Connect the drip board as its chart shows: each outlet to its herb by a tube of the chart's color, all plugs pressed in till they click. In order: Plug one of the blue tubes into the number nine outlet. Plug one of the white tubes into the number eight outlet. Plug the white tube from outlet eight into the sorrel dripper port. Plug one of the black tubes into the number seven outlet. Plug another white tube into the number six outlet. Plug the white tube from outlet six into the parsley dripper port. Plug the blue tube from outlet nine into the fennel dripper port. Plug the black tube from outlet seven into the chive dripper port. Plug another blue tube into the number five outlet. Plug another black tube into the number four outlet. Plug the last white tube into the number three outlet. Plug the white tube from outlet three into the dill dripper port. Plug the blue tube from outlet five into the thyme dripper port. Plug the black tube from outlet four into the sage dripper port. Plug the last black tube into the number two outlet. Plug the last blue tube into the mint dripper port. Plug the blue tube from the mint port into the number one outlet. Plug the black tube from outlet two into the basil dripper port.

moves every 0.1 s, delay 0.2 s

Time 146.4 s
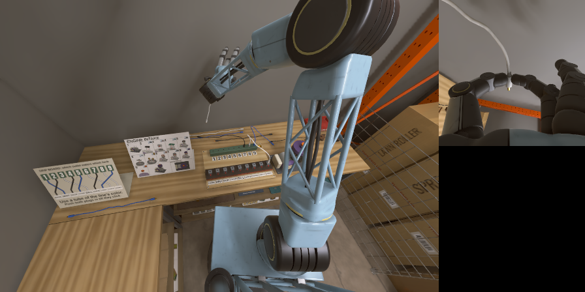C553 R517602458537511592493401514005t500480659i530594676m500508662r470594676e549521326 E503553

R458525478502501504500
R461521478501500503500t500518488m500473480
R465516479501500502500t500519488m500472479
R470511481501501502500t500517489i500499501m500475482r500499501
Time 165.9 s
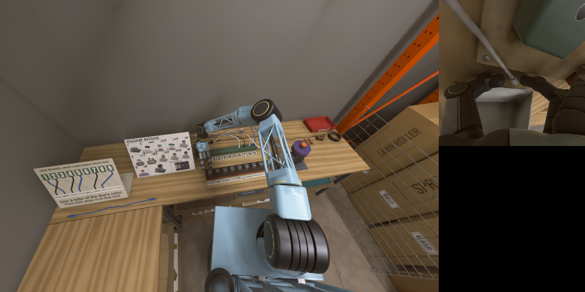C553 R464751408482594469551482416027t500475656i530625657m500525660r470622659e559618385 E503553

Rt500502502m500495500
hold
Rt500502502m500495500
Rt500502502m500495500
R502504497t500502502m500495500
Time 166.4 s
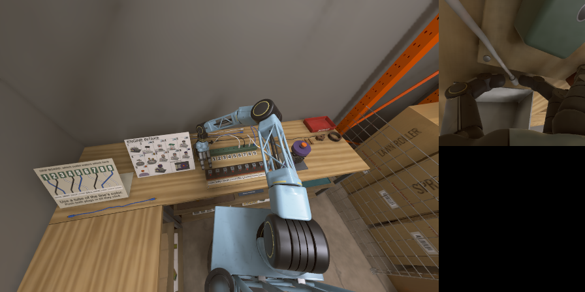C553 R464751408482594470552483416022t500476656i530625657m500521660r470622659e559618385 E503553

Rt500502502m500495500
Rt500502502m500495500
Rt500503502m500495500
Rt500499502m500500501
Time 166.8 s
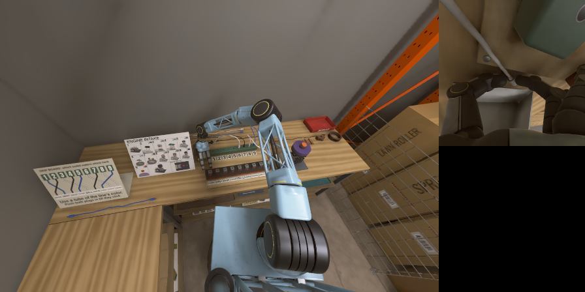C553 R464751408482594469552482416014t500479656i530625657m500516660r470622659e559618385 E503553

Rt500503499i500497503m500491495r500501499
Rt500508496i500493506m500482488r500497502
Rt500513493i500493506m500475482r500494505
Ri500492506m500478484r500492506
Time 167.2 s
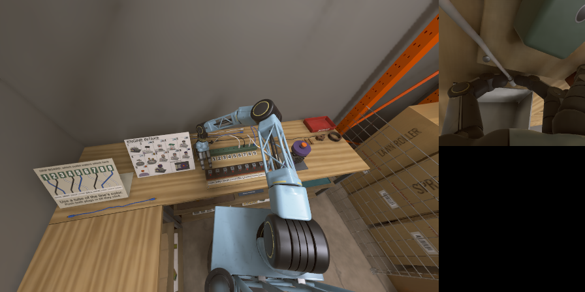C553 R464751408483594469551482416010t500480656i530624657m500514661r470622660e559618385 E503553

Rt500514494i500492506m500476484r500494504
Rt500514495i500492506r500496503
R501503499i500492506r500499500
Rt500513495m500475483r500501499
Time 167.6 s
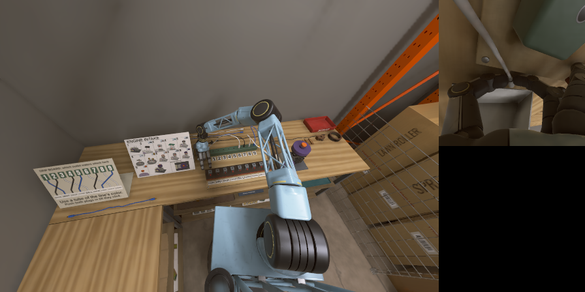C553 R464751407483593469551482416007t500482655i530617663m500512659r470609669e558618385 E503553

Ri500492505
Ri500492505r500495503
hold
Ri500492505m500475482
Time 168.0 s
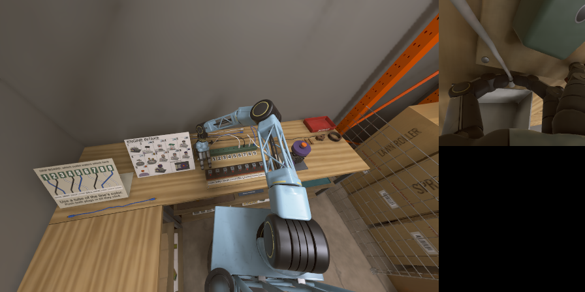C553 R464751408483593468551481416006t500482655i530615665m500512660r470608670e558618385 E503553

R500503499
R500500500
R499497500
R499492500i500492505r500498501
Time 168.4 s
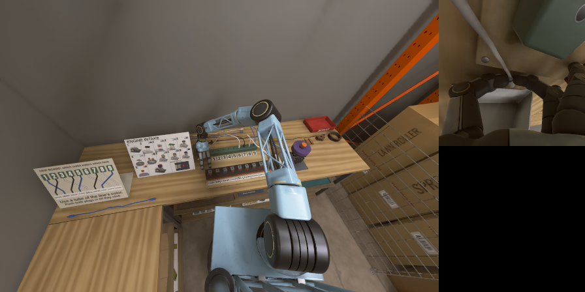C553 R464751407484593468551480416006t500482655i530614665m500512660r470603673e558618385 E503553

R500487500i500492505
R500481500t500511495i500492505m500476483
R500478500t500508497i500492505m500481487r500497501
R500485500t500504499i500491504m500486491r500496502
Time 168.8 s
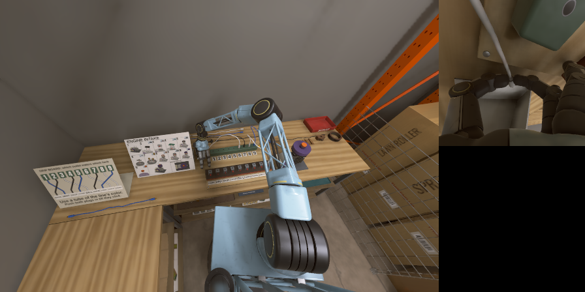C553 R464747407483593468551481416006t500483656i530605671m500512661r470601674e559616385 E503553

R500495500i500492504m500487492
Rr500497501
Rr500499500
hold
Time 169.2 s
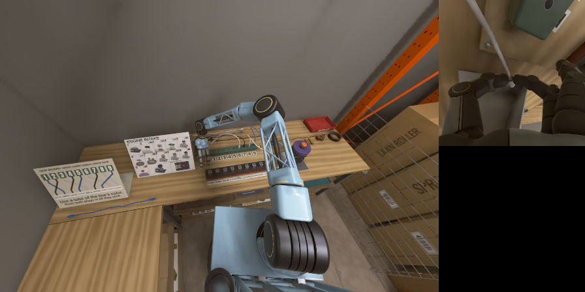C553 R464742407483593468551481416007t500482657i530595676m500512661r470598676e560612384 E503553

Rr500498500
R500508500
R500517500
R500520500
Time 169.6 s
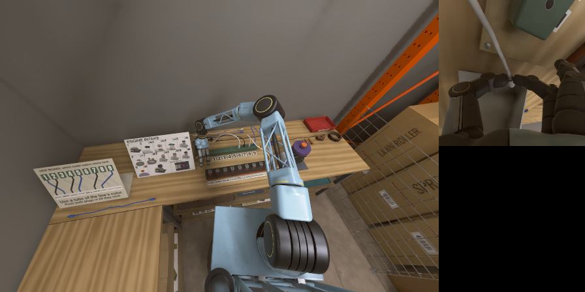C553 R464742408483593468551481416007t500481657i530594677m500512660r470595676e560612385 E503553

R500516501
R501510500t500506497i500499500m500487491
R501508499t500508496m500484489r500501500
Rt500509495i500496502m500482487
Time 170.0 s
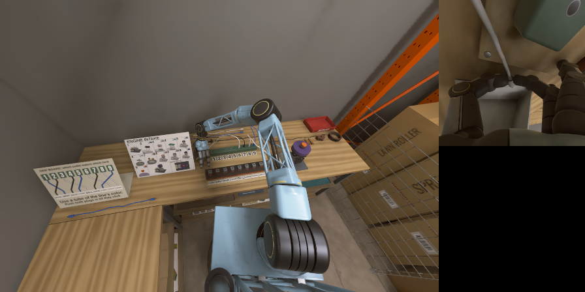C553 R463749408484593467551479417007t500481657i530598675m500512660r470594676e558617385 E503553

Rt500511495m500479486
Rt500510495m500481487
Rt500504498i500498501m500492495
Rt500499500i500499500m500500501
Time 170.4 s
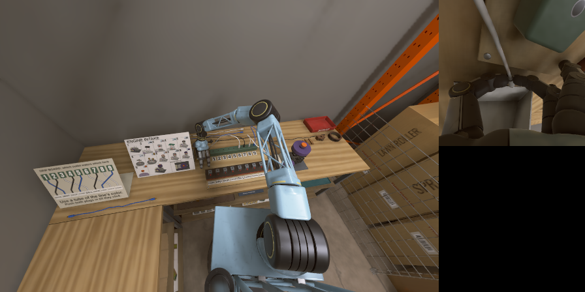C553 R464750408485593466551478417007t500482656i530600673m500512660r470595676e557619385 E503553

Rm500501500
Rt500499500i500498501
Rt500498500m500501499
Rt500497500m500503500
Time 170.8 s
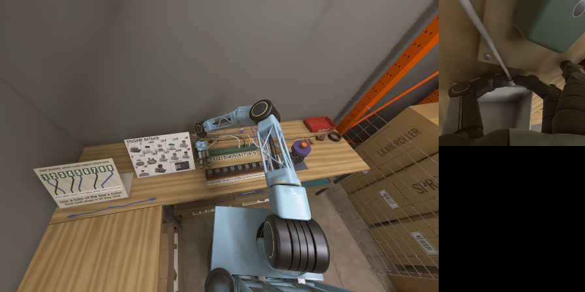C553 R464750408485593467551478417008t500481657i530603672m500513661r470595676e557619385 E503553

Rt500494500i500501500m500507500r500507497
Rt500491501i500510494m500511500r500517491
Ri500512493m500510500r500519489
Rt500496501i500515490r500516489
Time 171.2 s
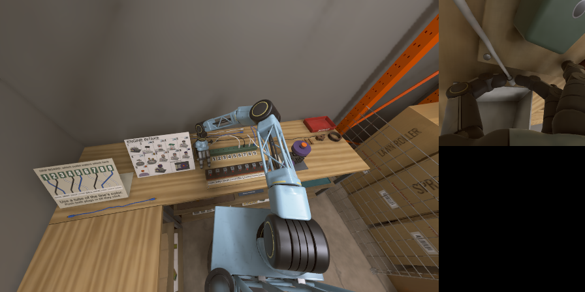C553 R464750408484593467551479417017t500477657i530606670m500517660r470599675e557618385 E503553

Rt500498502i500514489r500514490
Ri500508493r500510492
hold
Ri500501499r500503497
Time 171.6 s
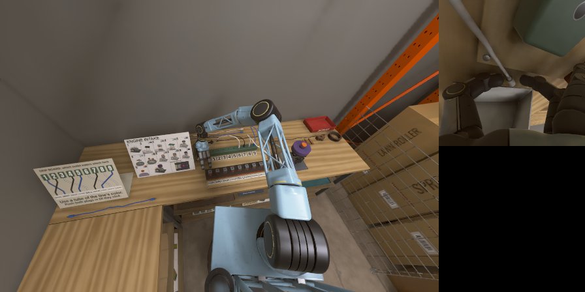C553 R464750408483593468551481416029t500473657i530623659m500525661r470620661e558618385 E503553

hold
Rt500498501
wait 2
R500485499
R500470499
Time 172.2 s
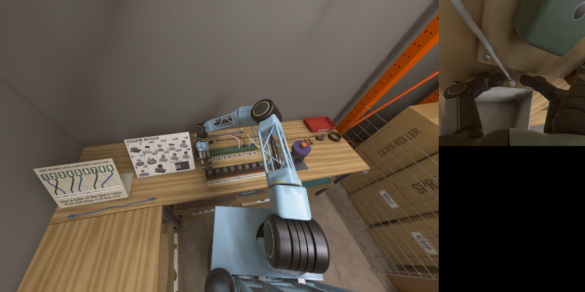C553 R464750408483593469551481416030t500472658i530625657m500525661r470624657e559618385 E503553

R501465499t500501500
R501472499
R501484500
hold
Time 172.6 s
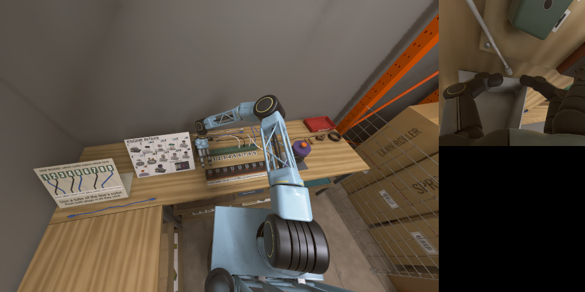C553 R464740407483593469551481416031t500471658i530625657m500525661r470624657e561611385 E503553

hold
hold
R496513498m500499500
R493526497
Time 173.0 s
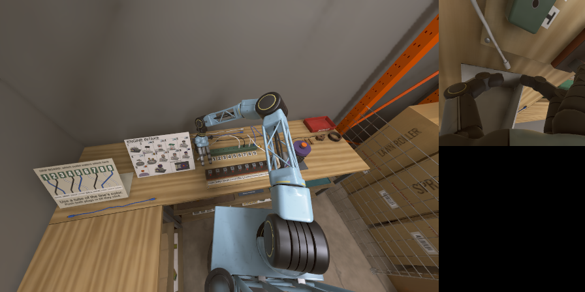C553 R464736407483593469551481416030t500472658i530625657m500525661r470624657e562608384 E503553

R493532498
R496529500500500500500
R499522499
R500516499
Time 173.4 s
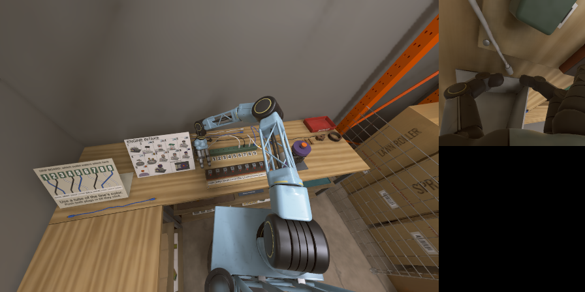C553 R462745406483593468551480416029t500472658i530625657m500525661r470624657e559615385 E503553

R500508500
R501507499
hold
Rt500497503
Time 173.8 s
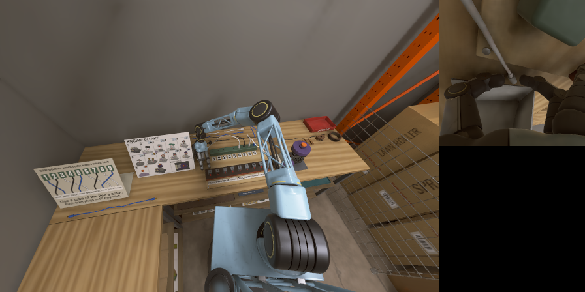C553 R461751407483593469552482416027t500475656i530625657m500524660r470624657e557619386 E503553

Rt500497504
R502502500t500496504
R503499501
R503500502498500499500t500495504
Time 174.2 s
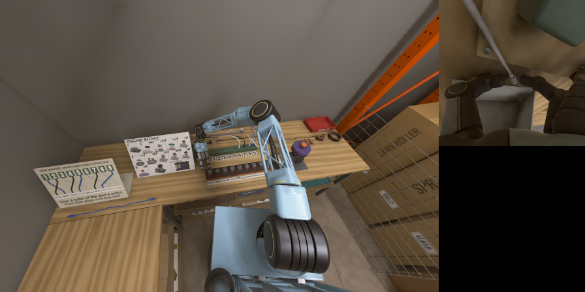C553 R461751407482594470552483416026t500475656i530625657m500524660r470624657e557619385 E503553

R504501502t500499502m500498499
R504504501t500504501m500494500
R504507500
R504507498t500504500m500495500
